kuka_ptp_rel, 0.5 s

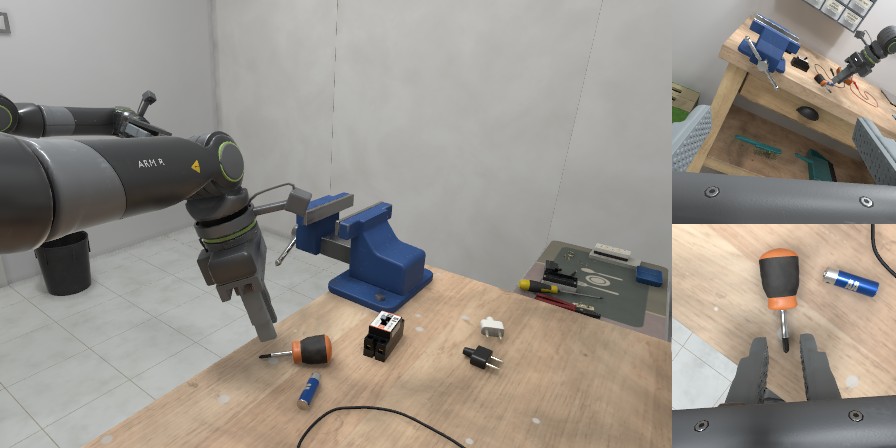R joints -20 56 112 37 -75 64, 333 -520 59, 20 -22 -95, -74 -67 0, 24. L joints 39 11 46 95 -91 108, 605 70 162, -5 -99 -12, -92 0 40, 110. Torso joints 788. Camera -6 -859 377, 76 54 -36, 59 -81 4

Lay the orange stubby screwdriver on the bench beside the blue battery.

R: PTP_REL {A1 -2.29, A2 6.81, A3 5.62, A4 3.85, A5 -0.24, A6 5.99}
R: GRIP(89.7)
L: PTP_REL {A1 0.03, A2 -0.01, A3 -0.05, A4 -0.01, A5 0.01, A6 -0.01}
